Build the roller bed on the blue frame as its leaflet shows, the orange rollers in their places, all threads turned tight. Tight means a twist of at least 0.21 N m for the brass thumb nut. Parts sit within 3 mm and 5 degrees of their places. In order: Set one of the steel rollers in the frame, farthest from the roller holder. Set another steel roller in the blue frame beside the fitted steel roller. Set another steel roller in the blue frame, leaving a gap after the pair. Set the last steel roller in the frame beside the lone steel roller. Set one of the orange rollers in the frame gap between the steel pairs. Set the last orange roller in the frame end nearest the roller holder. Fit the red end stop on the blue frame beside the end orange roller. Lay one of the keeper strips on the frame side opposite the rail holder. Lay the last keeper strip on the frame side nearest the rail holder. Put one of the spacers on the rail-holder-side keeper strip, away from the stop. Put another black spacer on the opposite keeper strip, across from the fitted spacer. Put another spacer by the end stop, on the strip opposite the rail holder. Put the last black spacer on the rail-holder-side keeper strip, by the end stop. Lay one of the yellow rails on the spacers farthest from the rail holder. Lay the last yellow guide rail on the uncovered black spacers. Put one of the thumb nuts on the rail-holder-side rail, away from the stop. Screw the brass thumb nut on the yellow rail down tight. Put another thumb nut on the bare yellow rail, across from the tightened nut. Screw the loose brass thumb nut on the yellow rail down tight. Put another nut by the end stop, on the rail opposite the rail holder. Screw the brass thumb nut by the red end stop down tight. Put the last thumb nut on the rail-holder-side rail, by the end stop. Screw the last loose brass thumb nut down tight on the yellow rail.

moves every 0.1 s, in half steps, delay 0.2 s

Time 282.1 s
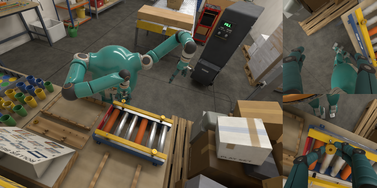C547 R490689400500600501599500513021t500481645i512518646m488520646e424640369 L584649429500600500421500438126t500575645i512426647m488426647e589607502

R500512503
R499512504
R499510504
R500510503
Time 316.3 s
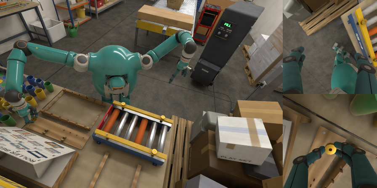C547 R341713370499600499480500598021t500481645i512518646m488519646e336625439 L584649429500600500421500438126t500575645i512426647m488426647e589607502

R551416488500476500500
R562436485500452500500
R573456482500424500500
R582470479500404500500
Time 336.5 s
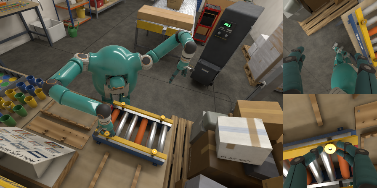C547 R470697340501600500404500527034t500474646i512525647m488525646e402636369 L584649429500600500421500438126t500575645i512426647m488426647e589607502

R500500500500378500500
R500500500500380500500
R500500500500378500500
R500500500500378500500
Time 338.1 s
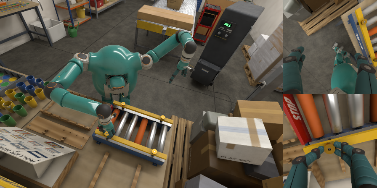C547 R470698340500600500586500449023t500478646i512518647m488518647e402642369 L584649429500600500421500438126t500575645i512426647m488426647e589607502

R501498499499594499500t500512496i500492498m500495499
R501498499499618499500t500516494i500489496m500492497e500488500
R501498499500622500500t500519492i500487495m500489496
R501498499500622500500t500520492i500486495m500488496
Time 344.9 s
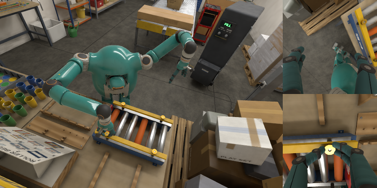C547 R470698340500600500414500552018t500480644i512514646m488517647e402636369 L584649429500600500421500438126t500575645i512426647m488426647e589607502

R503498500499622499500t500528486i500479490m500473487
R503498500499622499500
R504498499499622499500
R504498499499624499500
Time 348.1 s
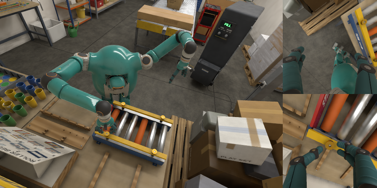C547 R470686341500600501598500521036t500473646i512526646m488526646e403625372 L584649429500600500421500438126t500575645i512426647m488426647e589607502

R500442500
R500474500
hold
R500500500
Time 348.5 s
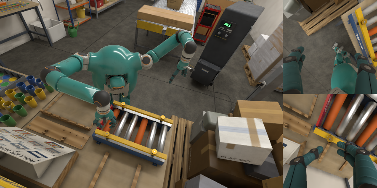C547 R470673341500600501598500521036t500473646i512526646m488526646e404619374 L584649429500600500421500438126t500575645i512426647m488426647e589607502

hold
hold
hold
hold
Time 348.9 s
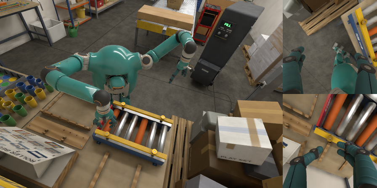C547 R470673341500600501598500521036t500473646i512526646m488526646e404619374 L584649429500600500421500438126t500575645i512426647m488426647e589607502

hold
hold
hold
hold
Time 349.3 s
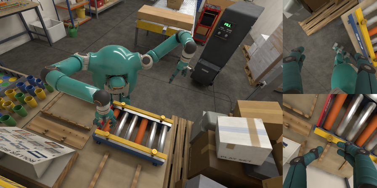C547 R470673341500600501598500521036t500473646i512526646m488526646e404619374 L584649429500600500421500438126t500575645i512426647m488426647e589607502

done
